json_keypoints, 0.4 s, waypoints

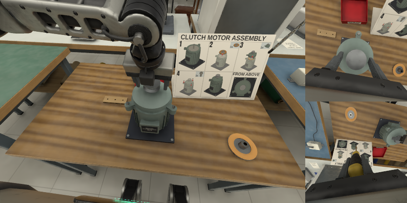R 393 -259 473, 29 3 -96, -36 93 -9, 29. L 394 41 229, 34 -1 -94, -5 -100 -1, 76. Base. Head 6 51. Camera 116 8 489, 63 7 -78, 11 -99 0
{"right": {"points": [358.1, -261.9, 587.4, 402.3, -281.4, 474.8, 384.4, -236.0, 470.6]}, "left": {"points": [354.1, 42.3, 342.2, 392.0, -6.8, 228.9, 396.6, 88.7, 229.5]}, "base": [0.0, 0.0, 0.000], "head": [0.107, 0.888]}

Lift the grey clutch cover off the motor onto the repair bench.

{"right": {"points": [358.1, -261.8, 587.7, 397.0, -268.1, 473.9, 389.5, -249.1, 472.1]}, "left": {"points": [355.4, 42.5, 337.7, 393.5, -6.7, 224.5, 398.1, 88.8, 225.0]}, "base": [-0.1, -0.1, 0.000]}
